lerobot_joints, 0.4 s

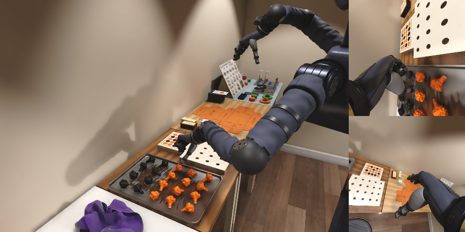R joints 120 15 -84 108 85 -96 93, 440 34 477, 0 0 -100, 100 0 0, 96, tips 15 -12 123, 21 106 124, 4 106 125, -13 107 122, -28 104 102. L joints 0 65 -26 113 20 -45 11, 482 391 81, 24 42 -87, -87 49 0, 30, tips 15 -16 124, 15 -78 125, 6 -44 74, -10 -40 66, -21 -39 60. Torso joints 839. Base. Camera -188 1017 673, 69 -60 -40, -66 -75 1
{"right_j1.pos": 120.2, "right_j2.pos": 14.8, "right_j3.pos": -84.1, "right_j4.pos": 108.1, "right_j5.pos": 85.0, "right_j6.pos": -95.9, "right_j7.pos": 92.7, "right_grip.pos": 100, "right_thumb_x.pos": 14.9, "right_thumb_y.pos": -12.0, "right_thumb_z.pos": 123.1, "right_index_x.pos": 21.1, "right_index_y.pos": 105.6, "right_index_z.pos": 124.2, "right_middle_x.pos": 3.9, "right_middle_y.pos": 106.3, "right_middle_z.pos": 125.3, "right_ring_x.pos": -12.5, "right_ring_y.pos": 106.7, "right_ring_z.pos": 121.6, "right_little_x.pos": -28.1, "right_little_y.pos": 104.4, "right_little_z.pos": 102.2, "left_j1.pos": -0.4, "left_j2.pos": 64.5, "left_j3.pos": -25.5, "left_j4.pos": 113.3, "left_j5.pos": 19.6, "left_j6.pos": -45.3, "left_j7.pos": 11.1, "left_grip.pos": 31, "left_thumb_x.pos": 15.2, "left_thumb_y.pos": -15.9, "left_thumb_z.pos": 124.2, "left_index_x.pos": 14.9, "left_index_y.pos": -78.1, "left_index_z.pos": 125.0, "left_middle_x.pos": 6.3, "left_middle_y.pos": -43.6, "left_middle_z.pos": 74.0, "left_ring_x.pos": -9.8, "left_ring_y.pos": -40.1, "left_ring_z.pos": 65.9, "left_little_x.pos": -21.3, "left_little_y.pos": -39.1, "left_little_z.pos": 59.6, "t1.pos": 839.2, "forward.pos": 0.0, "left.pos": 0.0, "turn_left.pos": 0.0}

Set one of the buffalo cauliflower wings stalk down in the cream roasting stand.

{"right_j1.pos": 120.2, "right_j2.pos": 14.7, "right_j3.pos": -84.2, "right_j4.pos": 108.1, "right_j5.pos": 85.0, "right_j6.pos": -95.9, "right_j7.pos": 92.7, "right_grip.pos": 100, "right_thumb_x.pos": 14.9, "right_thumb_y.pos": -12.0, "right_thumb_z.pos": 123.1, "right_index_x.pos": 21.1, "right_index_y.pos": 105.6, "right_index_z.pos": 124.2, "right_middle_x.pos": 3.9, "right_middle_y.pos": 106.3, "right_middle_z.pos": 125.3, "right_ring_x.pos": -12.6, "right_ring_y.pos": 106.7, "right_ring_z.pos": 121.6, "right_little_x.pos": -28.2, "right_little_y.pos": 104.3, "right_little_z.pos": 102.2, "left_j1.pos": -4.3, "left_j2.pos": 55.1, "left_j3.pos": -25.3, "left_j4.pos": 111.4, "left_j5.pos": -2.0, "left_j6.pos": -48.4, "left_j7.pos": 13.5, "left_grip.pos": 31, "left_thumb_x.pos": 15.2, "left_thumb_y.pos": -16.3, "left_thumb_z.pos": 124.4, "left_index_x.pos": 14.8, "left_index_y.pos": -78.3, "left_index_z.pos": 125.0, "left_middle_x.pos": 6.2, "left_middle_y.pos": -43.6, "left_middle_z.pos": 73.7, "left_ring_x.pos": -9.9, "left_ring_y.pos": -39.5, "left_ring_z.pos": 66.0, "left_little_x.pos": -21.1, "left_little_y.pos": -39.1, "left_little_z.pos": 59.6, "t1.pos": 839.2, "forward.pos": -0.2, "left.pos": 0.0, "turn_left.pos": 0.0}
